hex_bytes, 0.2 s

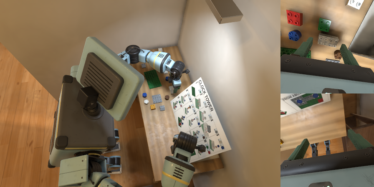R 164 912 176, 0 100 0, 13 0 -99, 110. L 207 1060 659, 1 100 0, 17 0 -99, 78. Base. Camera 1116, -2 87 50, 100 3 0

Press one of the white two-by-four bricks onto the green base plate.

8008008008008008000007F080C8408008008004A7800800800
